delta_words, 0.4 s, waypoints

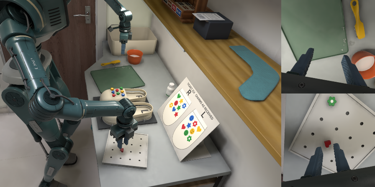R 7 809 681, 0 100 0, 74 0 67, 24. L -35 688 1319, 0 100 1, 3 -1 100, 60. Base. Camera 868, 6 61 79, 99 -10 0

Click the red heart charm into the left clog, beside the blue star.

R left 1 down 12 away 1 ccw 1 L near 1 tipaway 0 B500500500
